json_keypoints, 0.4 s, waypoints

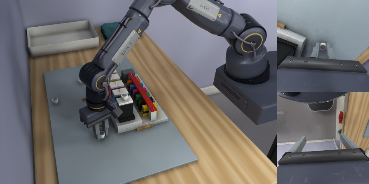R 308 26 381, 0 0 -100, 0 100 0, 110. L 30 725 34, 0 0 -100, -35 94 0, 20. Base. Camera -573 817 644, 76 -28 -59, -35 -94 0
{"right": {"points": [307.8, 26.1, 501.3, 307.7, -39.2, 381.5, 307.6, 90.8, 381.2]}, "left": {"points": [30.0, 724.6, 153.8, 23.0, 744.0, 33.8, 37.0, 706.3, 33.7]}, "base": [0.0, 0.0, 0.000]}

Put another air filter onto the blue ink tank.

{"right": {"points": [307.6, 25.5, 501.3, 307.5, -39.7, 381.5, 307.5, 90.3, 381.2]}, "left": {"points": [50.7, 702.9, 253.4, 45.6, 717.6, 133.5, 56.1, 689.4, 133.4]}, "base": [0.1, 0.0, 0.000]}
